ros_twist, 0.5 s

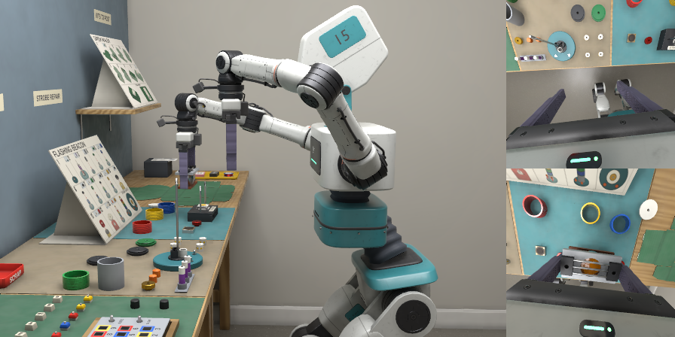R 535 -189 121, 0 0 -100, -14 -99 0, 107. L 397 193 242, 0 0 -100, 0 -100 0, 128. Base. Camera 414 1798 476, -5 -99 -15, -100 5 0

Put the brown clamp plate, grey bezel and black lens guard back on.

right_twist: {linear: {x: -0.087, y: -0.005, z: 0.030}, angular: {x: 0.00, y: 0.01, z: -0.02}}
right_gripper: {position: 0.102}
left_twist: {linear: {x: 0.000, y: 0.000, z: 0.000}, angular: {x: 0.00, y: 0.00, z: 0.00}}
left_gripper: {position: 0.128}
cmd_vel: {linear: {x: 0.000, y: 0.000}, angular: {z: 0.000}}
